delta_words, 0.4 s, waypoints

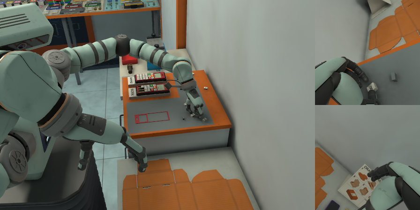R -91 359 318, 0 100 0, 100 0 3, 81, tips 13 -10 103, 18 89 104, 3 90 105. L 122 742 906, -4 100 -3, -63 0 78, 11, tips 15 -23 91, 15 -56 92, 5 -37 62. Base. Camera 1666, -2 60 80, 100 4 0

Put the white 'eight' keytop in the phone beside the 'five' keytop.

R right 0 L right 0 close 10t500495500i501510500m500500500 B500500500
